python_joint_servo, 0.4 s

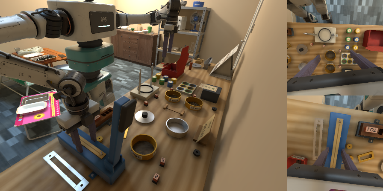R joints 62 86 -85 114 78 -69 40, 337 -428 67, 0 0 -100, 18 98 0, 53. L joints 93 46 -76 101 95 -105 56, 458 224 293, 0 0 -100, 0 100 0, 128. Torso joints 408. Base. Camera 662 -696 524, -30 80 -52, 92 38 5
right.servo_j([1.077, 1.508, -1.490, 1.988, 1.370, -1.212, 0.697])
right.gripper.move(0.053)
left.servo_j([1.628, 0.805, -1.332, 1.758, 1.665, -1.838, 0.971])
left.gripper.move(0.128)
torso.move(0.408)
base.move(0.000, 0.000, 0.000)

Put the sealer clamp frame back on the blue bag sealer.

right.servo_j([1.113, 1.569, -1.440, 2.005, 1.431, -1.278, 0.638])
left.servo_j([1.629, 0.804, -1.332, 1.758, 1.665, -1.838, 0.972])
